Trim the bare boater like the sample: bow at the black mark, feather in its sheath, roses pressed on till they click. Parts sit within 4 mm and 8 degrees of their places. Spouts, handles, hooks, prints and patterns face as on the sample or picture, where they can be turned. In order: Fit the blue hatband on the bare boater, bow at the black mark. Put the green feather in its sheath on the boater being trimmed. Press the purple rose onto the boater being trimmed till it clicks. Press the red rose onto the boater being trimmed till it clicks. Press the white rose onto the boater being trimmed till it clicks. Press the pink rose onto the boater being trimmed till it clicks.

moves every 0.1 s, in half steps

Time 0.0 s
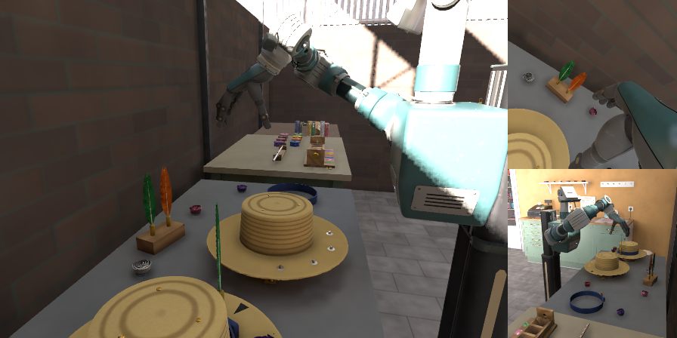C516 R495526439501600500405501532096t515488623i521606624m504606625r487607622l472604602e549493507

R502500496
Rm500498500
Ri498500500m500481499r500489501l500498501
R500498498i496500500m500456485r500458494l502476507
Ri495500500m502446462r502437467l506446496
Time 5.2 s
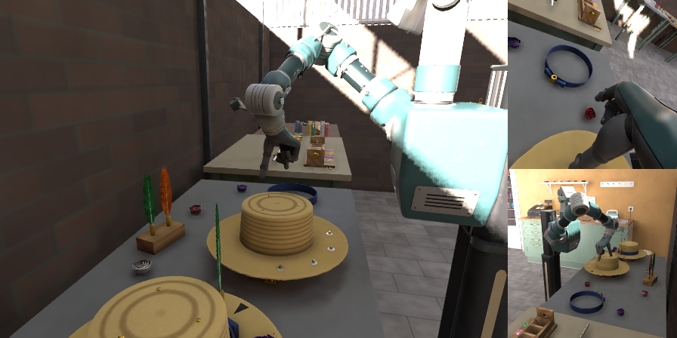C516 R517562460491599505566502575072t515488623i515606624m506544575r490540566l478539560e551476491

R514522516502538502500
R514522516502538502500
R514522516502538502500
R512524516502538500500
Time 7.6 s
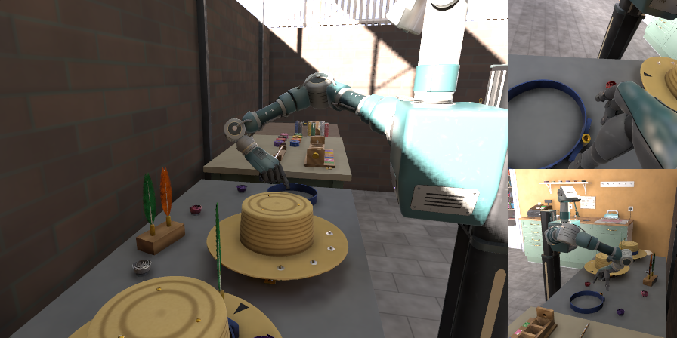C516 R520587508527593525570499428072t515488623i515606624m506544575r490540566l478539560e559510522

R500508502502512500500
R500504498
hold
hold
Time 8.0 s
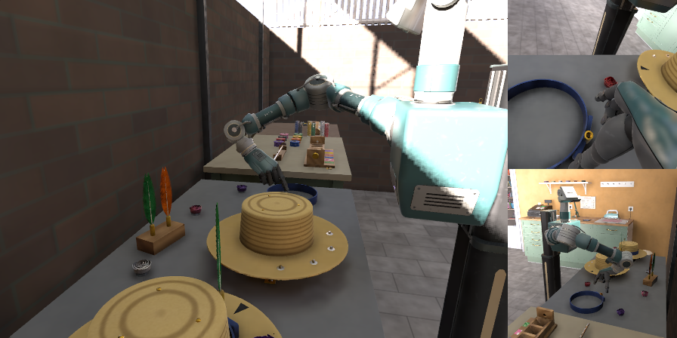C516 R520588508528593525565500424072t515488623i515606624m506544575r490540566l478539560e559511522

R504510500
R508522501500500498500e501524506
R506536501e497534506
R504542500e494534503
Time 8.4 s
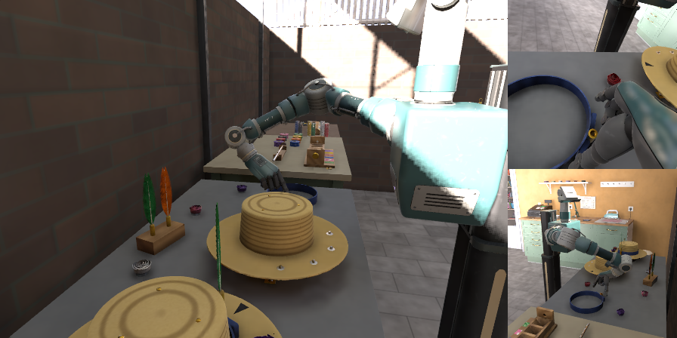C516 R521594509529592524565499424072t515488623i515606624m506544575r490540566l478539560e559515523

R502538498
R502530498
R500522496
R500516496t500503501i500498501
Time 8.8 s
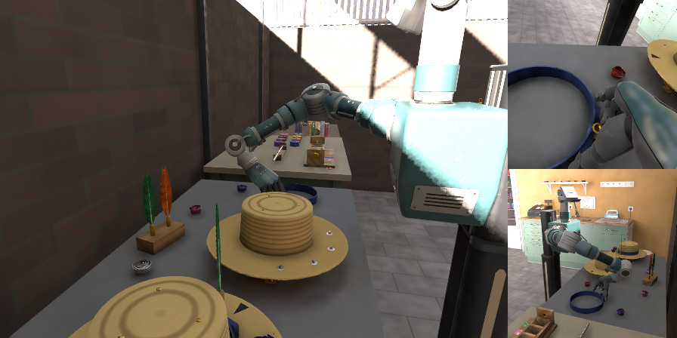C516 R521600509529592525565499424072t515488623i515606624m506544575r490540566l478539560e558519523

R500510498t500508502i500492502
R500504498t500511501i500488501
Rt500512500i500489500
R502500498t500510500i500493499
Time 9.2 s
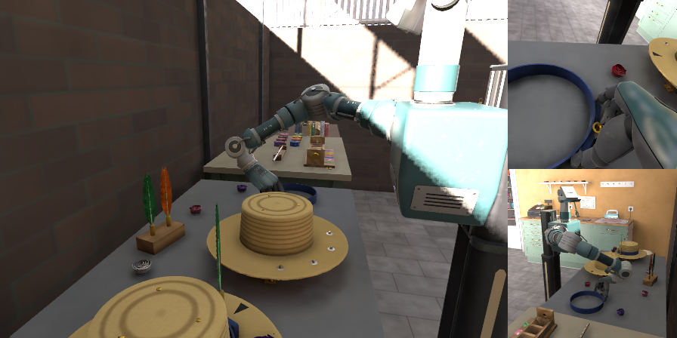C516 R521602509529592525566499424055t515499624i515594625m506544575r490540566l478539560e557520523

Rt500506501i500496501m500500499l501500499
Rt501524501i501476501m500500497r500500497l501500497
Rt502542497i503457497
Rt503548493i504452493m500500497r500500497l501500497
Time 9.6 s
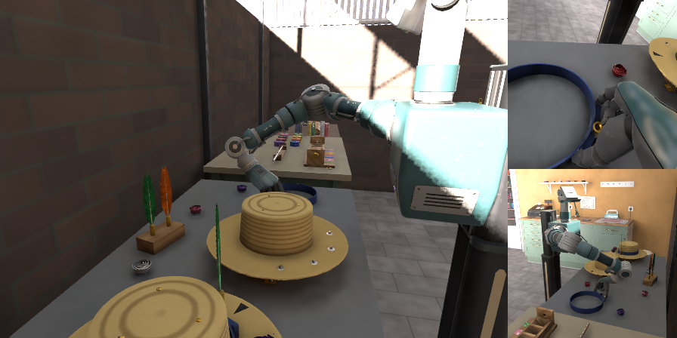C516 R521602509529592525566499424052t515501625i516592626m506544572r490540564l479539557e557520523

R500496496t503549492i504451491m500500497r500500497l501500497
R500484496500498500500m500500497r500500497
R502470498500494500500m500500497r500500497l500500498
R502456498500484500500t505548491m500500497r500500497l500500498
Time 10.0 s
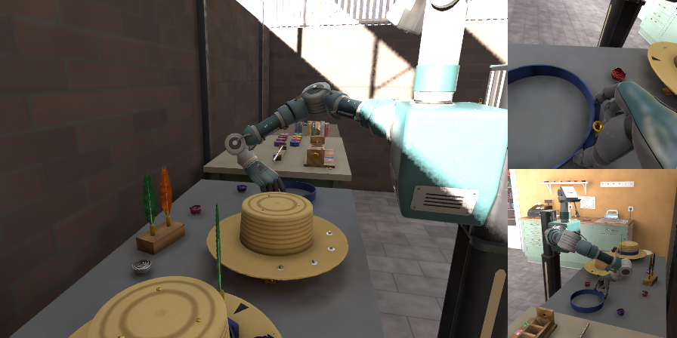C516 R521598509528593525568499427051t514502625i518593626m506544568r490540560l479539554e558518523

R502448496500474500500
R502452498500468502500t506547492m500500497r500501497l500501498
R502462502500466504500
R503470504500464504500t506545492i501448491m500500497
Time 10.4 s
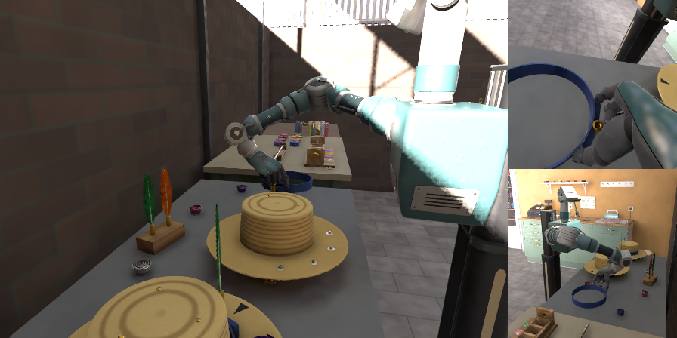C516 R521588510519593530583501445051t515503625i518594626m506544565r491541557l479540552e559513522

R503474504500464504500m500501498r499501499l500501499
R503478504500464504500
R501480506497462506500e508480499
R501480506497462506500t502546492i504449491r500502499l500501499
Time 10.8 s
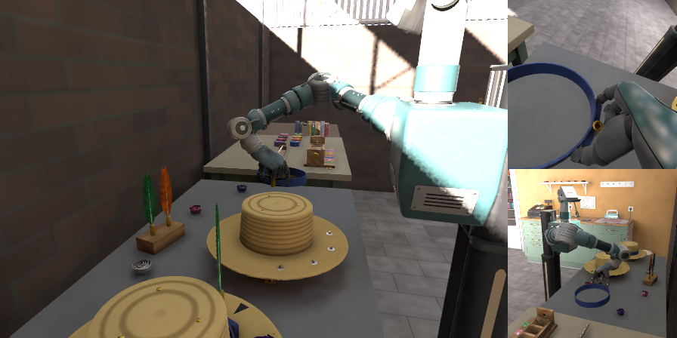C516 R520584511507594532595503470051t518503625i515594626m506545563r490542556l478541551e561509523

R503480506497464506500
R503482506498464504500
R503482508498462504500
R501482508497462506500
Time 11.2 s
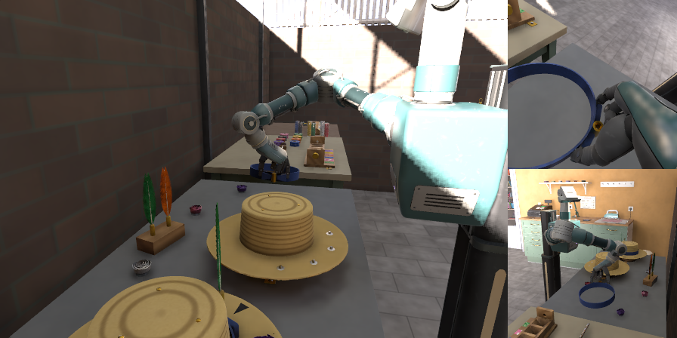C516 R520580513495595530600506498051t518503625i514594625m506545563r490543556l478542550e565506524

R501482508495464505500t501546492
R501482508496464503500
R503484508496464503500
R503484508496462503500
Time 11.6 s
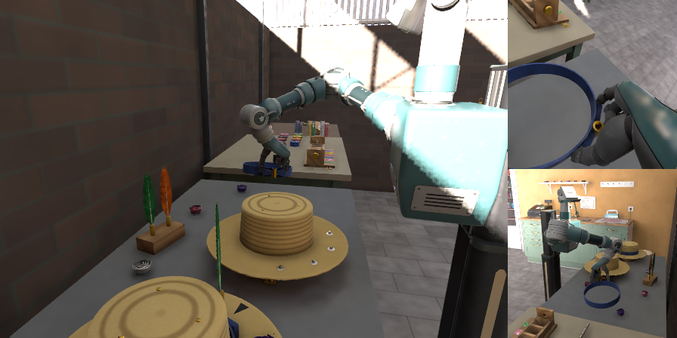C516 R520577515484596523596510524051t517503625i514594625m506545563r490543556l478542550e571504526

R503482508496462503500t500546492
R501482508496464501500e531492510
R501482510496464501500e533496510
R503484510498462502500e537498511
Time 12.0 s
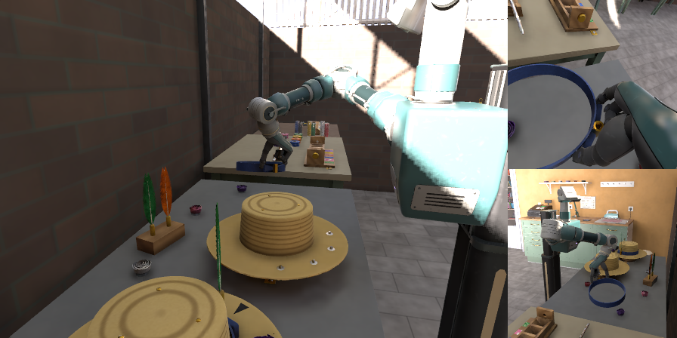C516 R520574518478597513586513550051t515503625i514594625m506545563r490543556l478542550e578503528

R503482512498462502500
R503480512498464502500
R504480513498464502500
R504480513500462502500
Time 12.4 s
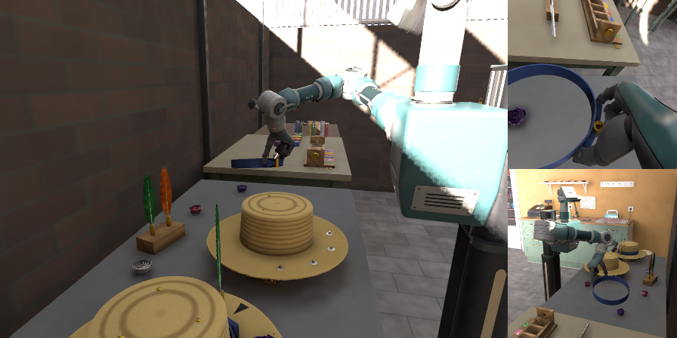C516 R520570520474596504569515571051t515503625i514594625m506545563r490543556l478542550e587504531

R504478513500462502500
R504478515502462502500
R506478517502462502500
R508476517502462502500
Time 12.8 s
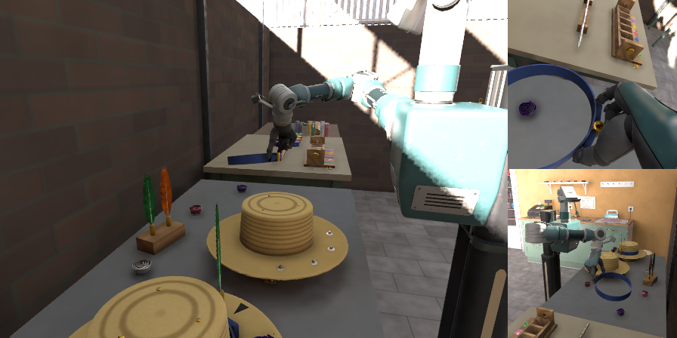C516 R521566524472596497545516588051t515503625i514594625m506545563r490543556l478542550e597507533

R508474517504464502500
R510476517505464505500
R510476517505466507500
R510478517505470507500
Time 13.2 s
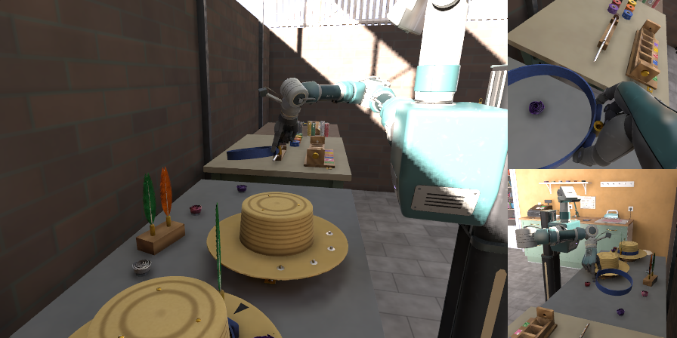C516 R522561528470595492520515597051t515503625i514594625m506545563r490543556l478542550e608513535

R508480515505476505500
R507486509503482504500
R505490505503488504500t501545492i505448491
R504494502
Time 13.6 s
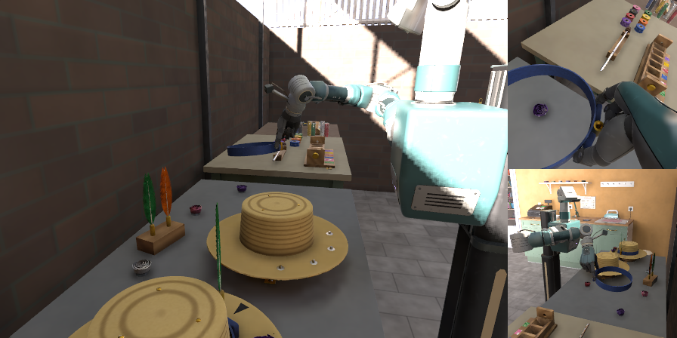C516 R523558530469594490508513599051t514503625i516594626m506545563r490543556l478542550e615518535

hold
hold
hold
Rt505545492 B499502500
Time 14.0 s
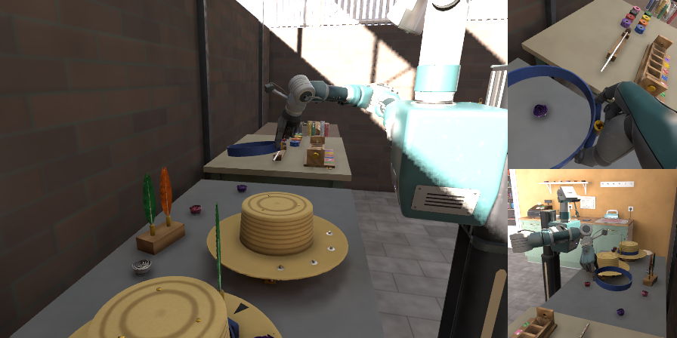C516 R523558530469594490508513599051t512504625i517594626m506545563r490543556l478542550e615518535

B496509500
B493519500
Rt506545492 B489529499
B485538499
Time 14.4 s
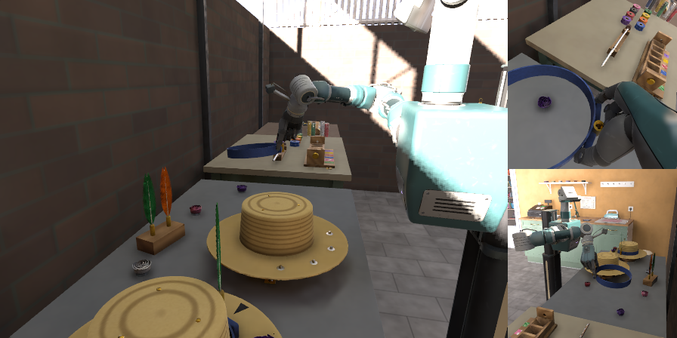C516 R524558521469594490508513599051t514503625i517594626m506545563r490543556l478542550e615518527

B481545499
B478552499
B477557499
B476561499
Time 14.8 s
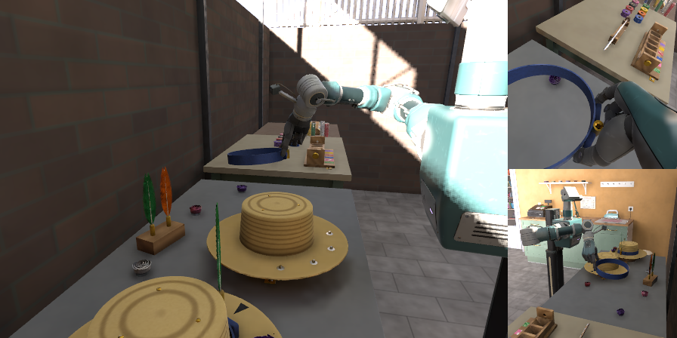C516 R526558496468594491508513599051t514503625i517594626m506545563r490543556l478542550e617518504

Rt505545492 B475562499
B474563499
B474562499
B476560499
